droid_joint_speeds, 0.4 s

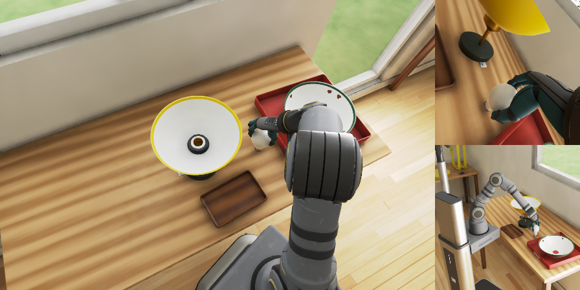R joints 32 29 -29 113 70 51 -119, 358 -285 77, -1 0 -100, 98 18 -1, 52, tips 13 8 105, 20 72 106, 5 72 105. Torso joints 534. Base. Camera 180 107 797, 32 -34 -88, -71 -70 1

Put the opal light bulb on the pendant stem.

[-0.04, -0.23, -0.10, -0.25, -0.49, 0.44, 0.26, 0.54, 0.000, 0.000, 0.000, 0.000, 0.000, 0.000, 0.000, 0.000, 0.000, 0.000, 0.000, 0.000, 0.000]
